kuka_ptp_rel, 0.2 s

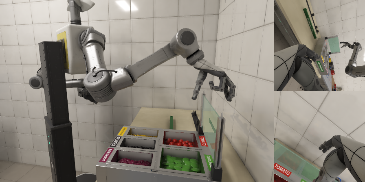R joints -26 53 51 108 46 -83 26, 280 -808 332, 1 -1 -100, 67 -74 2, 104, tips 9 -10 133, 25 112 135, 7 112 135, -11 43 71. L joints -38 28 -33 138 87 -60 33, 99 -17 214, -55 -80 24, -68 59 43, 104, tips 9 10 133, 25 -112 135, 6 -113 135, -11 -113 131. Torso joints 903. Base. Camera -319 -1154 490, 58 79 -21, 81 -59 -1

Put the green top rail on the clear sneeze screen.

R: PTP_REL {A1 0.09, A2 0.90, A3 0.62, A4 1.53, A5 0.56, A6 -1.92, A7 1.32}
R: SET_thumb({thumb_x 0.3, thumb_y 2.1, thumb_z 0.4})
R: SET_index({index_x 0.4, index_y -2.5, index_z 0.6})
R: SET_middle({middle_x -0.1, middle_y -1.7, middle_z 0.0})
L: PTP_REL {A1 0.00, A2 0.02, A3 0.03, A4 0.00, A5 0.06, A6 -0.01, A7 -0.02}
